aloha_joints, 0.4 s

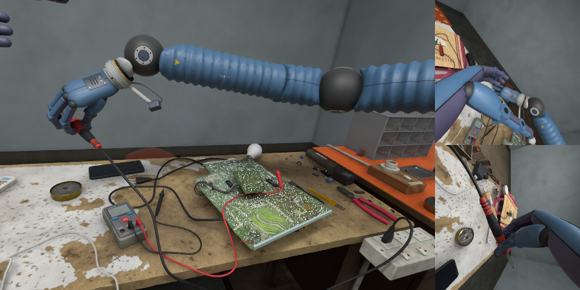R joints 76 24 -70 66 -105 44 127, 1026 -76 947, 58 -8 -81, 21 98 5, 24, tips 14 20 145, 22 56 142, 6 63 142, -10 59 138. L joints 50 17 -15 92 67 -63 73, 874 73 1173, 1 -100 -8, -97 -3 25, 116, tips 15 27 139, 23 -111 142, 6 -111 142, -11 -111 137. Torso joints 369. Camera 501 265 1152, 39 -84 -37, -89 -45 10
[0.873, 0.301, -0.260, 1.603, 1.176, -1.102, 1.277, 1.00, 0.015, 0.027, 0.139, 0.023, -0.111, 0.142, 0.006, -0.111, 0.142, -0.011, -0.111, 0.137, 1.331, 0.421, -1.217, 1.153, -1.833, 0.768, 2.222, 0.21, 0.014, 0.020, 0.145, 0.022, 0.056, 0.142, 0.006, 0.063, 0.142, -0.010, 0.059, 0.138, 0.369]

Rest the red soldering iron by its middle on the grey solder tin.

[0.873, 0.302, -0.260, 1.605, 1.176, -1.102, 1.278, 1.00, 0.015, 0.027, 0.139, 0.023, -0.111, 0.142, 0.006, -0.111, 0.142, -0.011, -0.111, 0.137, 1.292, 0.293, -1.198, 0.915, -1.762, 0.701, 2.022, 0.08, 0.015, 0.049, 0.143, 0.020, 0.041, 0.136, 0.006, 0.056, 0.139, -0.010, 0.053, 0.135, 0.369]
